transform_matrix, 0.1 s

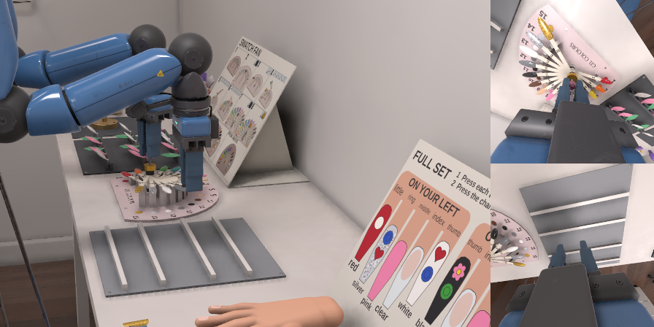R 432 -235 123, 0 0 -100, 0 -100 0, 31. L 403 45 98, 0 0 -100, -50 86 0, 13. Base. Camera 148 -1572 594, 26 92 -31, 96 -27 1
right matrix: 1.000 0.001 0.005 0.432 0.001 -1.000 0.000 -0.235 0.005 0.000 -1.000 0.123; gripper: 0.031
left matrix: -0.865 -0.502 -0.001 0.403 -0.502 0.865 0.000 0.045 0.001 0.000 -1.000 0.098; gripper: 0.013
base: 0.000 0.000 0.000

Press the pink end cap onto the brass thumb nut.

left matrix: -0.865 -0.502 -0.001 0.402 -0.502 0.865 -0.001 0.045 0.001 0.000 -1.000 0.088; gripper: 0.000
